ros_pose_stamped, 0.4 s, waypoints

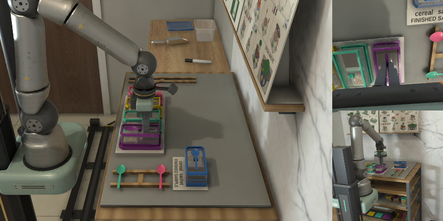R 382 -17 88, 0 0 -100, 0 -100 0, 5. Base. Camera 457 -1049 799, -1 85 -53, 100 1 0
pose: {position: {x: 0.3824, y: -0.0171, z: 0.0877}, orientation: {x: 1.000, y: 0.001, z: -0.002, w: 0.000}}
gripper: {position: 0.0047}
base: {forward: 0.0000, left: 0.0000, turn_left: 0.000}

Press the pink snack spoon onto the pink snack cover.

pose: {position: {x: 0.3816, y: -0.0171, z: 0.0843}, orientation: {x: 1.000, y: 0.000, z: -0.001, w: 0.000}}
gripper: {position: 0.0177}
base: {forward: 0.0000, left: 0.0006, turn_left: 0.000}
